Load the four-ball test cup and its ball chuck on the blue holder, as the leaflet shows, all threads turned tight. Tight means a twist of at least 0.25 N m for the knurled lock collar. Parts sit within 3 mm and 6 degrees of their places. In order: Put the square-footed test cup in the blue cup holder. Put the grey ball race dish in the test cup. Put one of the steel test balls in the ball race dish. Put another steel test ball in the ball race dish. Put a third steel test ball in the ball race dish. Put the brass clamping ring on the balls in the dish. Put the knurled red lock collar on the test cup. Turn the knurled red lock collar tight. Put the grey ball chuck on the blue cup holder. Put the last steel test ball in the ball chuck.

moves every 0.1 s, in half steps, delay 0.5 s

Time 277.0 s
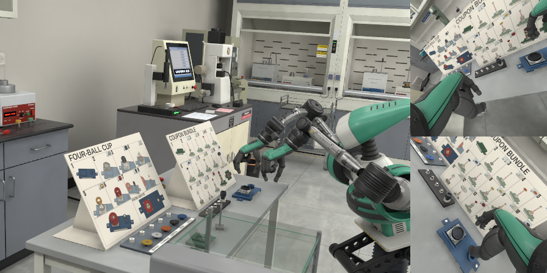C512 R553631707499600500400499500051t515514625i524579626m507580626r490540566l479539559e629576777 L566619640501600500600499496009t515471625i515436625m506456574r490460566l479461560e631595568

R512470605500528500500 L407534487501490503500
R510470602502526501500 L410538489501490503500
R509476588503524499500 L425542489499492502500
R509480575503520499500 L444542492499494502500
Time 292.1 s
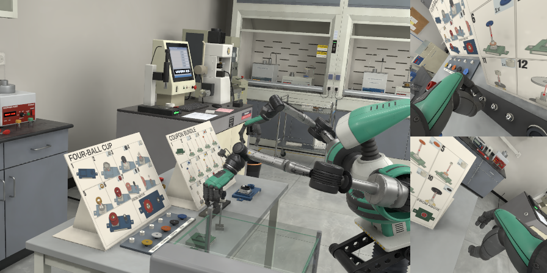C512 R559614764499600500412499548051t515514625i524579626m507580626r490540566l479539560e647598797 L518647644500600500584500554001t515465624i516442626m506456571r490460563l478460556e607604605

L551480575500560500500
L552492577501560498500
L552496577503560499500i502509497m500500499r500499499
L553500580503560499500
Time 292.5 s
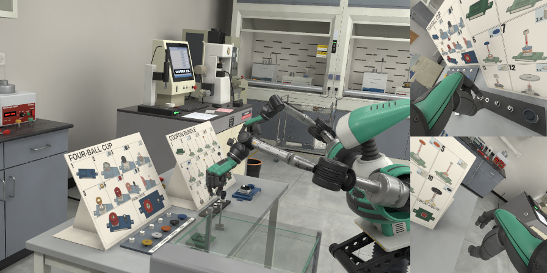C512 R559614764499600500412499548051t515514625i524579626m507580626r490540566l479539560e647598797 L521636648500600499595500533001t515465625i516442626m506456568r490460560l479459554e609600602

L553500580501560498500e496512503
L553502580500560500500e493512510
L552504577500558500500e494510513
L546508568501552498500e492514516
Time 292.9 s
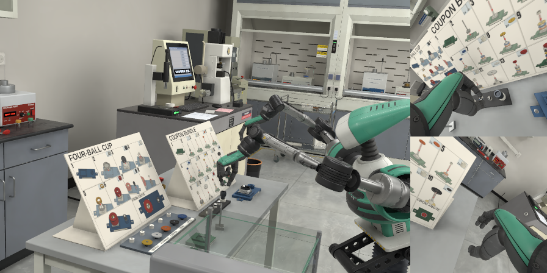C512 R559614764499600500412499548051t515514625i524579626m507580626r490540566l479539560e647598797 L531632664500600499599500490001t515465625i516442626m506456565r490459558l478458552e610598597

L536508555501542498500e492516518
L528512540501528498500
L519512526500518500500
L512508517
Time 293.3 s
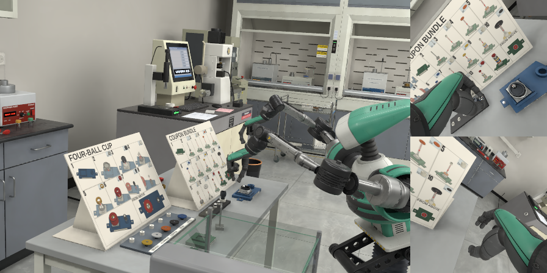C512 R559614764499600500412499548051t515514625i524579626m507580626r490540566l479539560e647598797 L543632680499600500586501449001t515465625i517442626m506456565r490458558l478458552e609601597

L508506511
L504504506503500499500
hold
L500500500500500500500
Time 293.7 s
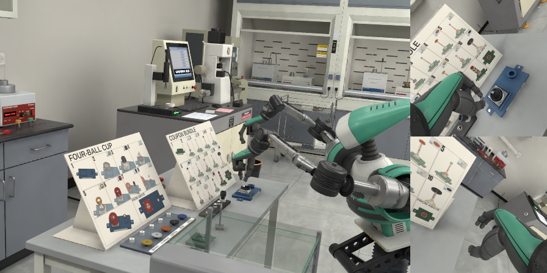C512 R559614764499600500412499548051t515514625i524579626m507580626r490540566l479539560e647598797 L550634691500600500569500428001t515465625i517442626m506456565r490458558l478458552e608604601

hold
hold
hold
hold
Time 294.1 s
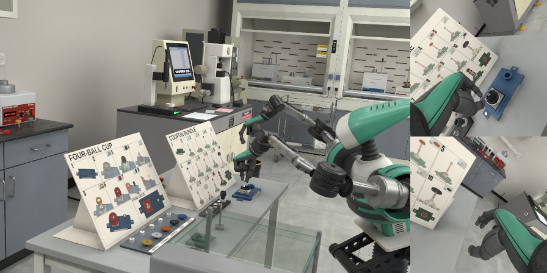C512 R559614764499600500412499548051t515514625i524579626m507580626r490540566l479539560e647598797 L551636693500600501568500426001t515465625i517442626m506456565r490458558l478458552e607605602

L507506510
L514514518
L518518524
L517514521
L513510515
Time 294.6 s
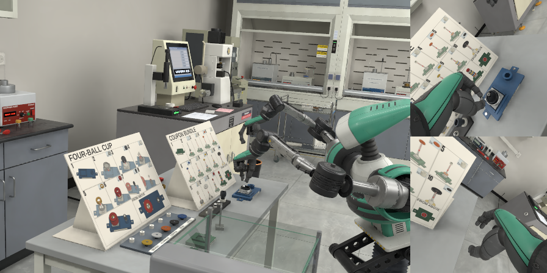C512 R559614764499600500412499548051t515514625i524579626m507580626r490540566l479539560e647598797 L551636693500600500568500426001t515465625i517442626m506456565r490458558l478458552e607605602

L507506508
L503510504
L501516503t502491498i500508498r500499499
L500514500
